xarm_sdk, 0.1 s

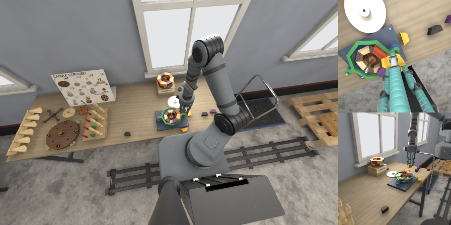R 404 -23 151, 0 0 -100, 31 -95 0, 40. Base. Camera 1 158 940, 46 -7 -89, -16 -99 0
arm.set_servo_cartesian([403.6, -23.3, 151.0, 179.9, 0.0, 18.3])
arm.set_gripper_position(267)
base.move(0.0, 0.0, 0.0)

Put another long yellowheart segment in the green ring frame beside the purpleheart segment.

arm.set_servo_cartesian([382.5, 28.6, 152.0, 179.9, 0.0, 12.8])
arm.set_gripper_position(207)
base.move(-0.1, 0.0, 0.0)
